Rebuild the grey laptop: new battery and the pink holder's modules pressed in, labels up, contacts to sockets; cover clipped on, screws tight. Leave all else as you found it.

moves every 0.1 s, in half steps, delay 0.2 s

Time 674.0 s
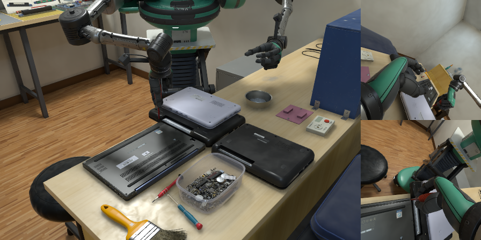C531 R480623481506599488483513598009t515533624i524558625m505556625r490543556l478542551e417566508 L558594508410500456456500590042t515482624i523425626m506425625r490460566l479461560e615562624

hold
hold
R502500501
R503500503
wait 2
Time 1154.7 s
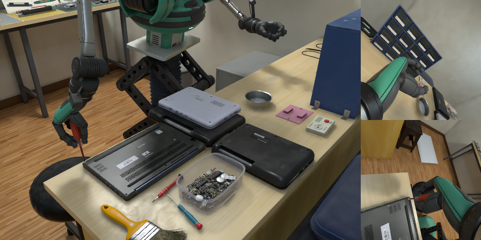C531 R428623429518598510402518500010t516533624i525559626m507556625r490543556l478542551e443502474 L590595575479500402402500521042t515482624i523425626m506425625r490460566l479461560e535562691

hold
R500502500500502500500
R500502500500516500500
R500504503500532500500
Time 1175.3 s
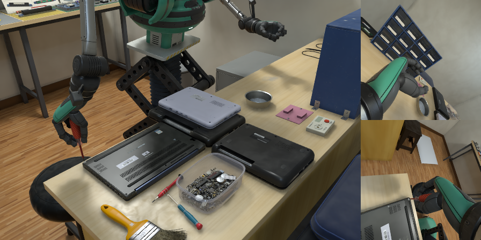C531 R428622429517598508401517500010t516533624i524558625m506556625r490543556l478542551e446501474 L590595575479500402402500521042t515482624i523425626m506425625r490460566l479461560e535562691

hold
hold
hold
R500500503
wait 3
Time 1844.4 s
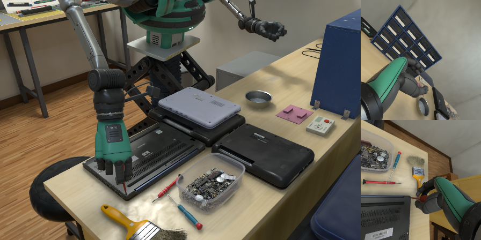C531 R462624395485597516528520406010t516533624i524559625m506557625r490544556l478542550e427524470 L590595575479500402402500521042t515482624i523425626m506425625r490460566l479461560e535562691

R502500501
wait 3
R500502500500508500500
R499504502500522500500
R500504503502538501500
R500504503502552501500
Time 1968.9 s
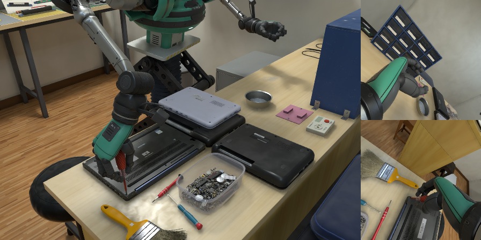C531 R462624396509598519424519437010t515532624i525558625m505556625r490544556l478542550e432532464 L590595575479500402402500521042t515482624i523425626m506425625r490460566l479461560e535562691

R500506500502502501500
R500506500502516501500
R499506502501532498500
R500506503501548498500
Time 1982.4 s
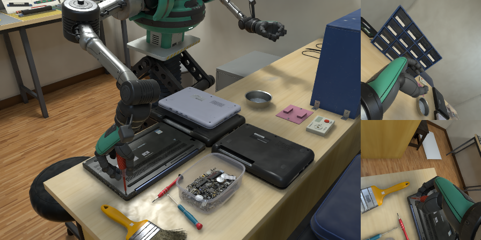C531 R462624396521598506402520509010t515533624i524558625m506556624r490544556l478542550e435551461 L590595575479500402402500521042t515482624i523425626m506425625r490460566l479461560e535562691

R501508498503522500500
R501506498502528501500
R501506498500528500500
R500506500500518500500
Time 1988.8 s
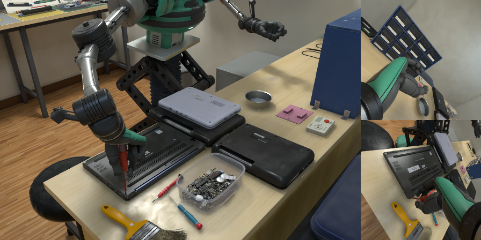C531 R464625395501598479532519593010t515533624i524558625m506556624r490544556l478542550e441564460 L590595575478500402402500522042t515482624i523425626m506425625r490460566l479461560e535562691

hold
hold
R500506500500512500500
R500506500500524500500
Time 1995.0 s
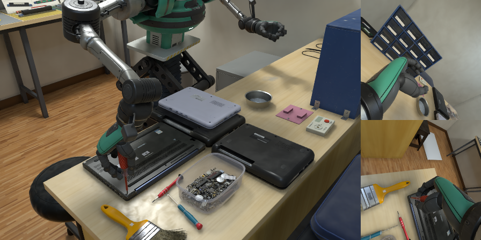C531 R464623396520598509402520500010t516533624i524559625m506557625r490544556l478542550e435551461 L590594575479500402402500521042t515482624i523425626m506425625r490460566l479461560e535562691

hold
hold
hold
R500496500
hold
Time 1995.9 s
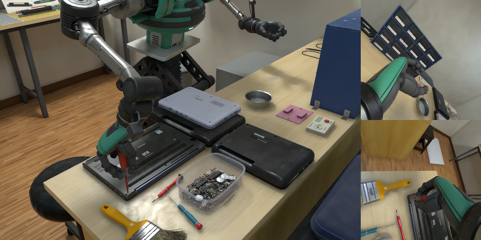C531 R464623396520597510402520497010t516533624i524559625m506557625r490544556l478542550e434548461 L590595575479500402402500521042t515482624i523425626m506425625r490460566l479461560e535562691

R494504501t501521492m499493497
R497504500
R500504500i497489496
hold
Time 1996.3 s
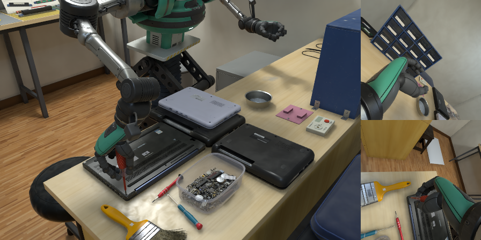C531 R462624396520597510402520497009t516533624i525558625m505557625r490544556l478542550e434547461 L590594575479500402402500521042t515482624i523425626m506425625r490460566l479461560e535562691

hold
R500498500
R500496500
hold
R503498500
R503500500
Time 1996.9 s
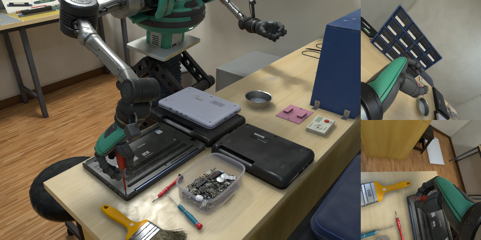C531 R462624396520597510402520497009t516533624i524559625m505556625r490544556l478542550e434547461 L590595575479500402402500521042t515482624i523425626m506425625r490460566l479461560e535562691

R501502498
hold
R500500500
hold
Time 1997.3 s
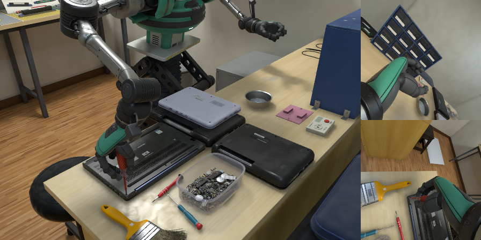C531 R463624396520598510402520497009t516533624i524559625m505556625r490544556l478542550e434548461 L590594575479500402402500521042t515482624i523425626m506425625r490460566l479461560e535562691

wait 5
R500502500500512500500
R500504500500522500500t501520493i497488496m501494498
R499504502502528501500
R500506500502526501500
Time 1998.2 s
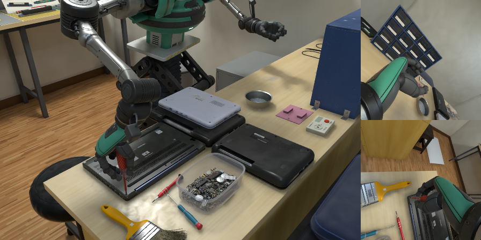C531 R463624396520598509402520500009t516533624i524558625m505556625r490544556l478542550e434549461 L590594575479500402402500521042t515482624i523425626m506425625r490460566l479461560e535562691

R500506500500518500500
hold
hold
hold
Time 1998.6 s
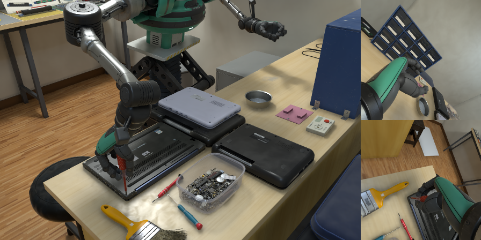C531 R463624396521598506403520517010t516533624i524558626m506557625r490544556l478542550e436553461 L590595575479500402402500521042t515482624i523425626m506425625r490460566l479461560e535562691

R500506500500510500500
R500506500501522498500
R500506500503528500500
R500506500502528501500
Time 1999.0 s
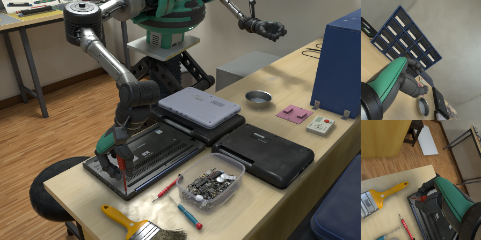C531 R463624396522598505404520520010t516533624i524558626m506556625r490544556l478542550e436553461 L590595575479500402402500521042t515482624i523425626m506425625r490460566l479461560e535562691

R502506501500518500500
hold
hold
R500506500502512501500
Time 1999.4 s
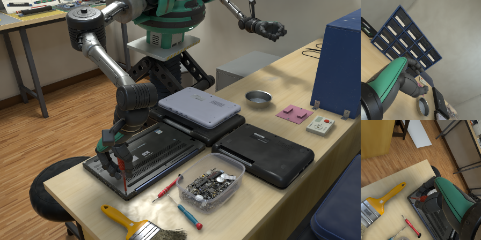C531 R463624396522597501409520537010t516533624i524558626m506556625r490544556l478542550e438556460 L590595575479500402402500521042t515482624i523425626m506425625r490460566l479461560e535562691

R500506500502522501500
R500506500500528500500
R499506502500528500500
R499506502500518500500
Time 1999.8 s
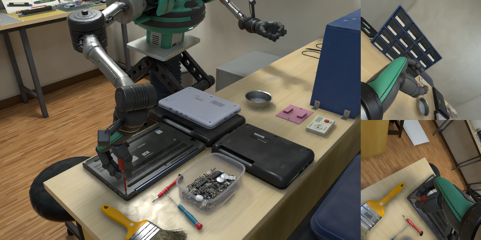C531 R463624396522598500412520544010t516533624i524558626m506556625r490544556l478542550e439558460 L590595575479500402402500521042t515482624i523425626m506425625r490460566l479461560e535562691

R500506500
hold
hold
R500506500502512501500
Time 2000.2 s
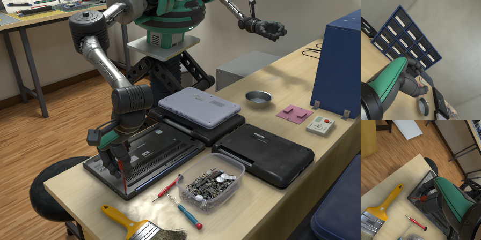C531 R463624396522597496419521555010t516533624i524558626m506556625r490544556l478542550e439558460 L590595575479500402402500521042t515482624i523425626m506425625r490460566l479461560e535562691

R502506501502522501500
R502506501500528500500
R502506501500526500500
R500506500502518501500
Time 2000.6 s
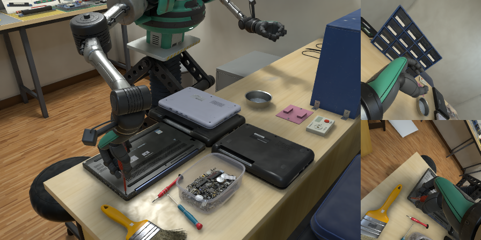C531 R463624396521598494425520563010t516533624i524558626m506556625r490544556l478542550e441560460 L590595575479500402402500521042t515482624i523425626m506425625r490460566l479461560e535562691

R500506500
hold
hold
R500506500500512500500
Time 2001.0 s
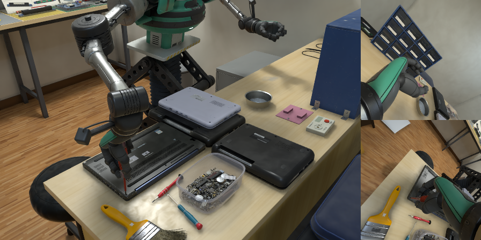C531 R463624396520598492432520571010t516533624i524558626m506556625r490544556l478542550e442561459 L590595575479500402402500521042t515482624i523425626m506425625r490460566l479461560e535562691

R502506501500522500500
R502504501501528498500
R502504501501526498500
R502506501500518500500
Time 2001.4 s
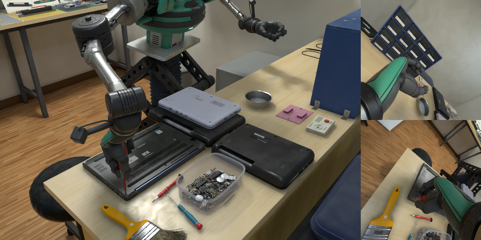C531 R463624396519598490440520577010t516533624i524558626m506556625r490544556l478542550e442561459 L590595575479500402402500521042t515482624i523425626m506425625r490460566l479461560e535562691

hold
R500504500
hold
R500506500503502500500
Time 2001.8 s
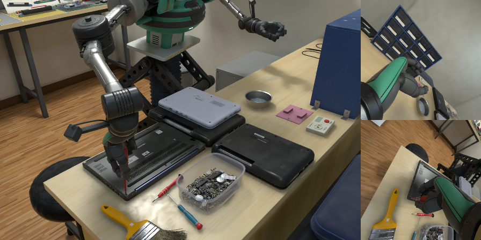C531 R463624396518597487448521583010t516533624i524558626m506556625r490544556l478542550e442561459 L590595575479500402402500521042t515482624i523425626m506425625r490460566l479461560e535562691

R500506500502510501500
R503506500500522500500
R503506500500528500500
R501506498500526500500
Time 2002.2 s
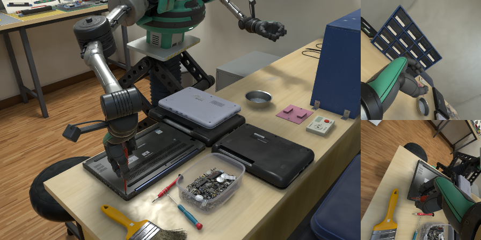C531 R463624396518598487453520586010t516533624i524558626m506556625r490544556l478542550e443562459 L590595575479500402402500521042t515482624i523425626m506425625r490460566l479461560e535562691

R501506498501516498500
R500506500
R500506500502502501500
hold
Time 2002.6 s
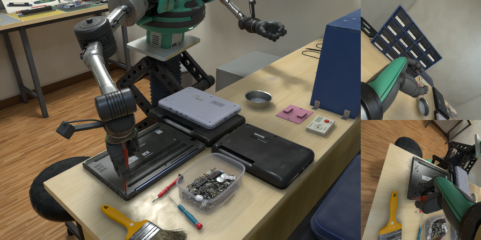C531 R463625396516597484466520592010t516533624i524558626m506556625r490544556l478542550e443562459 L590595575479500402402500521042t515482624i523425626m506425625r490460566l479461560e535562691

R500506500500500500500
Ri498489495m499493496
R500506500
R500506500500502500500
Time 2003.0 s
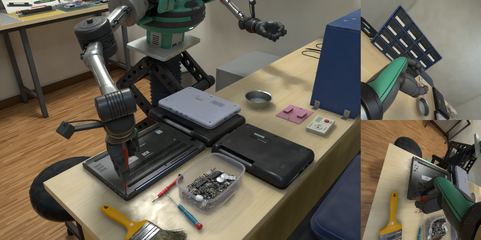C531 R463625396516597484467520592010t516533624i524558626m506556625r490544556l478542550e444562459 L590595575479500402402500521042t515482624i523425626m506425625r490460566l479461560e535562691

R502506501502512501500
R500506500502522501500t502520493m500494498
R501506498500526500500
R500506500500526500500
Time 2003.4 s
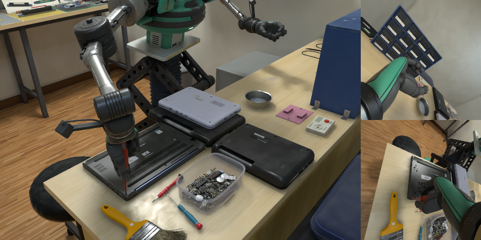C531 R463625396514598483472520594009t516533624i525558625m505556625r490544556l478542550e443562459 L590595575479500402402500521042t515482624i523425626m506425625r490460566l479461560e535562691

R500506500500518500500
hold
hold
R500506500503512500500
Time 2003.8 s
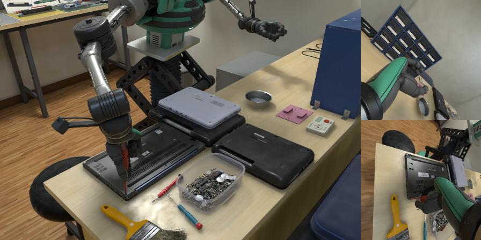C531 R463625396512597481486521597009t516533624i525558625m505556625r490544556l478542550e443562459 L590595575479500402402500521042t515482624i523425626m506425625r490460566l479461560e535562691

R501506498503522500500
R501506498500528500500
R501506498500526500500e496506505
R500506500500518500500
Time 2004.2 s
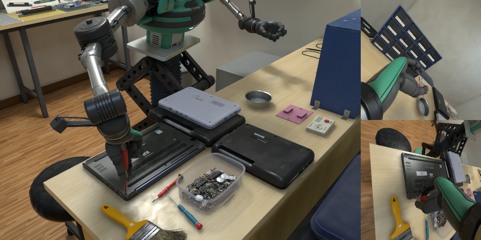C531 R464625396510598481497520598009t516533624i525558625m505556625r490544556l478542550e444563459 L590595575479500402402500521042t515482624i523425626m506425625r490460566l479461560e535562691

hold
hold
hold
R501506498500512500500
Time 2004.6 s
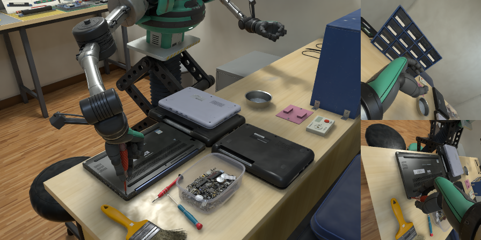C531 R464625396508597479507520598009t516533624i525558625m505556625r490544556l478542550e442563460 L590595575479500402402500521042t515482624i523425626m506425625r490460566l479461560e535562691

R501506498500522500500
R501506498502528501500
R501506498503526500500
R500506500501518498500
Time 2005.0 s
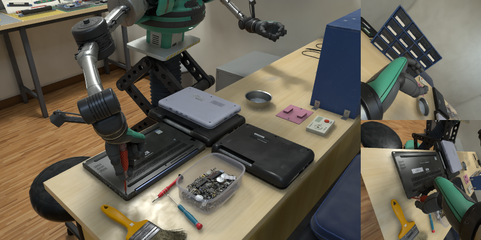C531 R464625396505597478517520596009t516533624i525558625m505556625r490544556l478542550e442563460 L590594575478500402402500522042t515482624i523425626m506425625r490460566l479461560e535562691

hold
hold
hold
R500506497500512500500
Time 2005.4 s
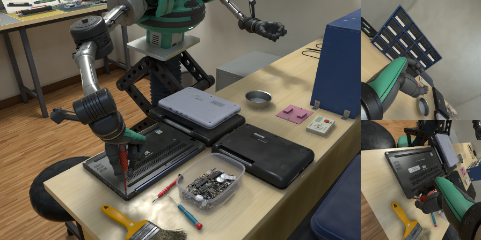C531 R464625396503598478527520594009t516533624i525558625m505556625r490544556l478542550e440562460 L590594575479500402402500521042t515482624i523425626m506425625r490460566l479461560e535562691

R500506497500522500500
R500506497500528500500
R500506497500526500500
R500506500500518500500
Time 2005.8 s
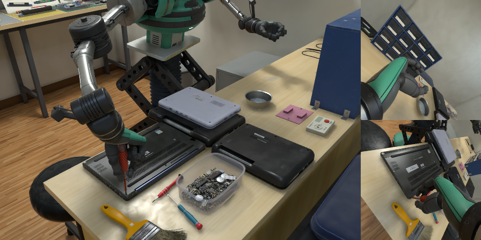C531 R464625395501598478537520591009t516533624i525558625m505556625r490544556l478542550e440562461 L590595575479500402402500521042t515482624i523425626m506425625r490460566l479461560e535562691

Rt501520493m500493497
hold
hold
R498506499502510501500
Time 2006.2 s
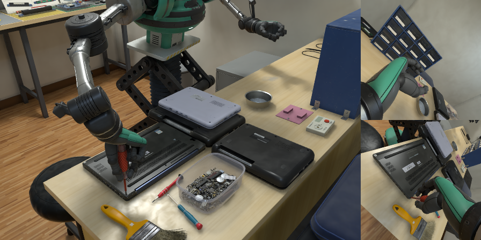C531 R464625395499597478546521586009t516533624i525558625m505556625r490544556l478542550e437560461 L590595575479500402402500521042t515482624i523425626m506425625r490460566l479461560e535562691

R500506497502522501500
R498506499501528498500e485494506
R498506499500528500500
R498506499500518500500
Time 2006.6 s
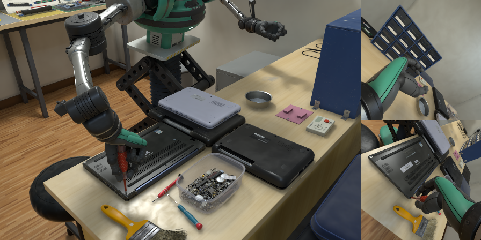C531 R464625395496598478555520581009t516533624i525558625m505556625r490544556l478542550e437560461 L590595575479500402402500521042t515482624i523425626m506425625r490460566l479461560e535562691

R498506499
hold
hold
R497506500500512500500
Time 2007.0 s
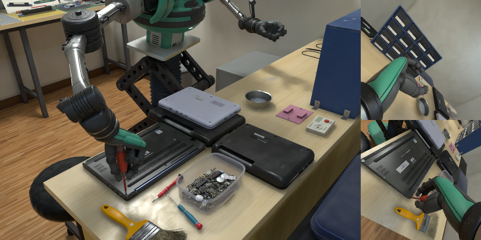C531 R463625395494598479563520575009t516533624i525558625m505556625r490544556l478542550e434558462 L590595575479500402402500521042t515482624i523425626m506425625r490460566l479461560e535562691

R497506500502524501500
R497506500502528501500
R498506499500526500500
R497506500500518500500
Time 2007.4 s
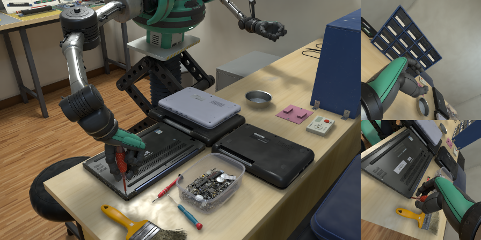C531 R463625395492598480571520568009t516533624i525558625m505556625r490544556l478542550e433556463 L590595575479500402402500521042t515482624i523425626m506425625r490460566l479461560e535562691

hold
hold
hold
R499506502500512500500
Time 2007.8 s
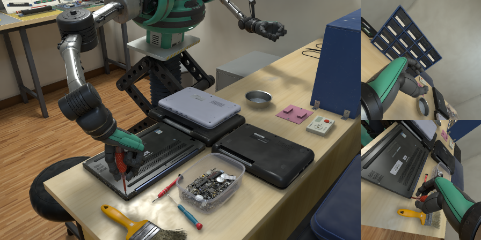C531 R463625395490598480577520560009t516533624i525558625m505556625r490544556l478542550e431558464 L590594575479500402402500521042t515482624i523425626m506425625r490460566l479461560e535562691

R497506500500522500500
R497506500502528501500
R498506499502528501500
R497506500500518500500
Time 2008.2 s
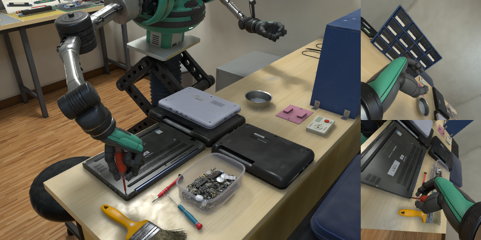C531 R463625395488598481583520552009t516533624i525558625m505556625r490544556l478542550e429560466 L590594575479500402402500521042t515482624i523425626m506425625r490460566l479461560e535562691

R497506500
hold
hold
R497506500502512501500i497488496m501493496
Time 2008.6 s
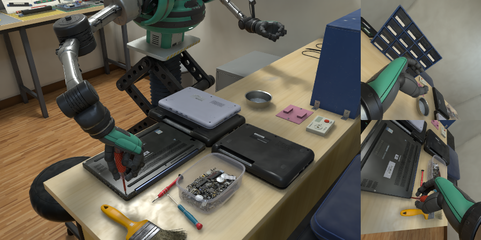C531 R463625395486598483588520543009t516533624i525558625m505556625r490544556l478542550e427562467 L590594575479500402402500521042t515482624i523425626m506425625r490460566l479461560e535562691

R497506500502524501500
R497506500500528500500
R497506500500526500500
R497506500502518501500
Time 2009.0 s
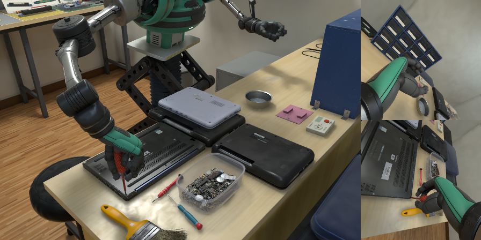C531 R463625395484598484592520533009t516533624i525558625m507556625r490544556l478542550e426563468 L590595575479500402402500521042t515482624i523425626m506425625r490460566l479461560e535562691

hold
hold
R497500503
R497494503t501519493i497489496m499493497
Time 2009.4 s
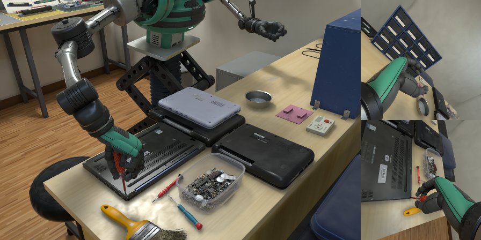C531 R463625395483598486595520523009t516533624i525558625m507556625r490544556l478542550e425565470 L590595575479500402402500521042t515482624i523425626m506425625r490460566l479461560e535562691

R499488502t501518494m499494497
R500484500
R500488500t501517494i497490496
hold
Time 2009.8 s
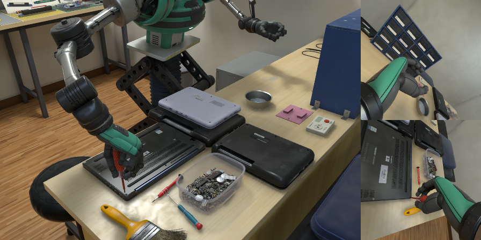C531 R462623395482598487595520523010t516533624i524558625m506556625r490544556l478542550e424565471 L590594575478500402402500522042t515482624i523425626m506425625r490460566l479461560e535562691

hold
hold
R502502501500454500500
R503502503498412499500
R502500501498400499500e555410452
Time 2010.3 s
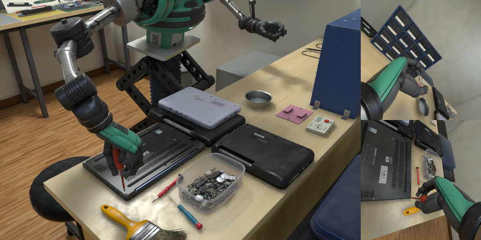C531 R462622395482598487595520523010t516533624i524558625m506556625r490544556l478542550e424565471 L590594575479500402402500521042t515482624i523425626m506425625r490460566l479461560e535562691

R497500503500410500500
R493498502499412502500
R497500500498402499500
R502506504501390498500
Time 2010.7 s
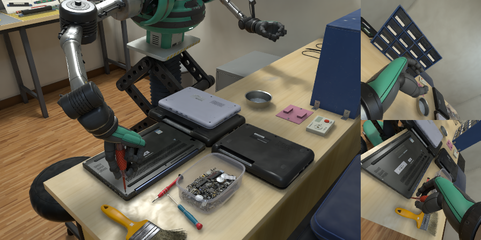C531 R463623395494598479561520576010t516533624i524558625m506556625r490544556l478542550e435548461 L590594574479500402402500521042t515482624i523425626m506425625r490460566l479461560e535562691

R503504503500386500500
R500502500498384499500
R499502502500384500500
R499500502500386500500
